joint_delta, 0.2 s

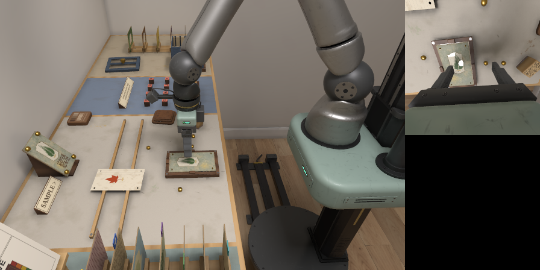R joints 30 29 39 123 -30 38 31, 456 25 54, 0 0 -100, -1 -100 0, 86. Torso joints 474. Base. Camera 445 642 574, -4 -78 -63, -100 4 1

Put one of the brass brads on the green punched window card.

R546495502517494490460500 B500500500
